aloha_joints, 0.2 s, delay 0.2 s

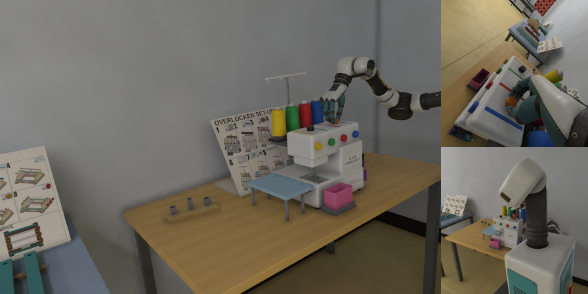R joints 46 67 103 76 -93 0, 501 -478 1019, 2 -1 -100, 97 26 1, 17, tips 17 33 123, 25 65 125, 6 64 125, -10 43 56, -22 42 51. Torso joints 222. Base. Camera 1323 596 1277, -29 -92 -25, -94 32 -10
[0.797, 1.177, 1.792, 1.326, -1.623, -0.003, 0.17, 0.017, 0.033, 0.123, 0.025, 0.065, 0.125, 0.006, 0.064, 0.125, -0.010, 0.043, 0.056, -0.022, 0.042, 0.051, 0.222, 0.000, 0.000, 0.000]

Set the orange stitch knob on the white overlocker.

[0.815, 1.167, 1.790, 1.319, -1.642, -0.003, 0.02, 0.019, 0.058, 0.113, 0.022, 0.052, 0.121, 0.006, 0.051, 0.119, -0.011, 0.044, 0.055, -0.021, 0.041, 0.052, 0.222, 0.000, 0.000, 0.000]
